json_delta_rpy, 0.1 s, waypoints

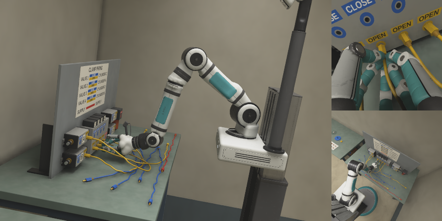R 683 77 43, 92 -11 -37, -39 -25 -89, 3, tips 0 -19 141, 10 -5 147, 1 -2 147, -6 3 150, -7 -7 146. Base. Camera 285 1620 565, 9 -98 -19, -98 -12 15

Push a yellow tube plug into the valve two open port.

{"arm": {"position": {"x": 12.2, "y": -0.6, "z": -2.0}, "rotation": {"roll": 0.2, "pitch": 0.7, "yaw": 0.3}, "grip": 0.29, "thumb": {"thumb_x": 0.0, "thumb_y": 19.7, "thumb_z": -12.8}, "index": {"index_x": -42.1, "index_y": 15.8, "index_z": -44.0}, "middle": {"middle_x": -28.1, "middle_y": -36.0, "middle_z": -47.0}, "ring": {"ring_x": 33.8, "ring_y": -41.7, "ring_z": -50.9}, "little": {"little_x": 39.9, "little_y": 19.0, "little_z": -43.0}}, "base": {"forward": 0.1, "left": 0.2, "turn_left": 0.0}}
